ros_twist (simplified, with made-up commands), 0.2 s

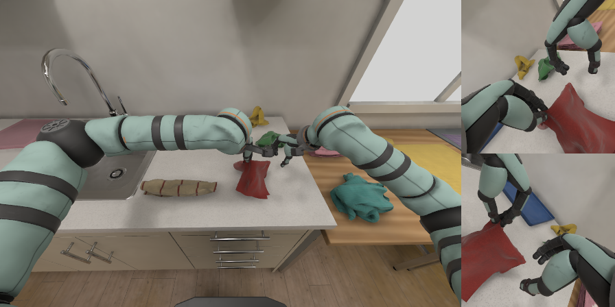R 507 -156 1014, -2 12 -99, 95 32 3, 38, tips 13 14 105, 18 65 106, 4 65 106. L 496 -54 1019, 0 -13 -99, -98 22 -3, 0, tips 13 -38 102, 19 -47 105, 4 -47 104. Base. Head 0 35. Camera 153 -1 1364, 73 0 -68, 0 -100 0

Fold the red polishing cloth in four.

right_twist: {linear: {x: 0.001, y: -0.001, z: 0.012}, angular: {x: 0.00, y: 0.00, z: 0.00}}
right_gripper: {position: 0.038}
right_thumb: {thumb_x: 0.000, thumb_y: 0.000, thumb_z: 0.000}
right_index: {index_x: 0.000, index_y: 0.000, index_z: 0.000}
right_middle: {middle_x: 0.000, middle_y: 0.000, middle_z: 0.000}
left_twist: {linear: {x: -0.001, y: 0.001, z: 0.013}, angular: {x: 0.00, y: 0.00, z: 0.00}}
left_gripper: {position: 0.000}
left_thumb: {thumb_x: 0.000, thumb_y: 0.000, thumb_z: 0.000}
left_index: {index_x: 0.000, index_y: 0.000, index_z: 0.000}
left_middle: {middle_x: 0.000, middle_y: 0.000, middle_z: 0.000}
cmd_vel: {linear: {x: 0.000, y: 0.000}, angular: {z: 0.00}}
head: {pan: 0.00, tilt: 0.00}
